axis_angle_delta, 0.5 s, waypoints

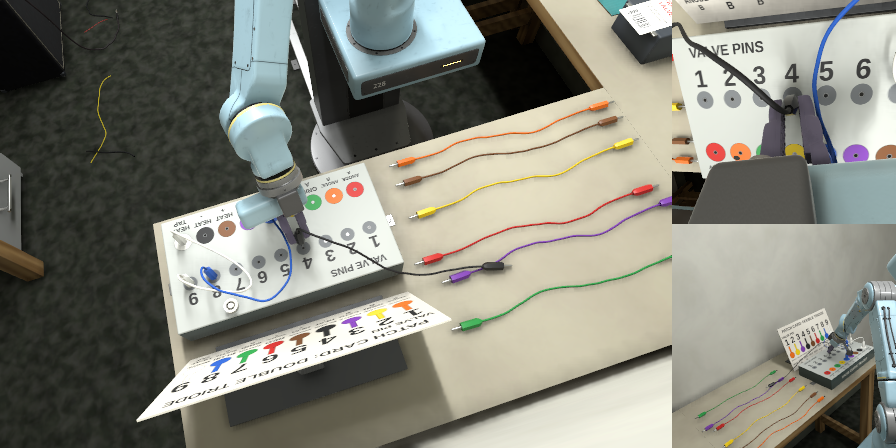R 558 -321 109, 52 7 -85, 13 -99 -1, 13. Camera 871 -313 780, -42 7 -91, 30 95 -7

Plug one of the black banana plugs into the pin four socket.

position: 0.2 0.1 -0.8; rotation: -0.11 0.16 0.98 0.2; gripper: 0.0
